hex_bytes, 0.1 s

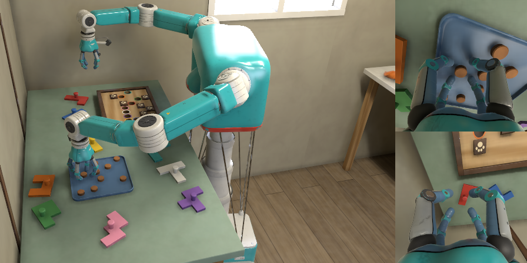R -443 822 1753, 1 100 0, -58 0 -81, 43, tips 0 -28 123, 28 0 123, 0 28 123, -28 0 123. L -355 974 1165, -1 100 -1, 16 1 99, 41, tips 0 28 124, 27 0 123, 0 -26 123, -28 0 124. Base. Camera 993, 3 55 83, 100 -6 0

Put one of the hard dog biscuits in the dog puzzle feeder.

800800800800800800A75800800800800800800800800800800800800800800800800800800B1E8007E080A7E58007FC80081B7FE81C800801800800800
